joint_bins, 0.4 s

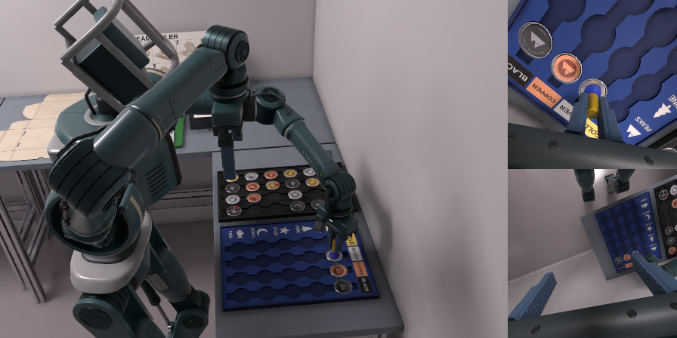R joints 157 36 -112 101 -36 102 -120, 318 -152 518, 0 0 -100, 0 100 0, 110. L joints 83 13 -108 64 -88 68 -88, 544 75 50, 1 -1 -100, -65 76 -1, 15. Torso joints 456. Base. Camera 437 -905 1059, -9 79 -61, 100 8 -4

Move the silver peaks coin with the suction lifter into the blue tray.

128 129 128 129 128 128 128 255 120 158 141 150 136 98 113 0 129 128 128 128
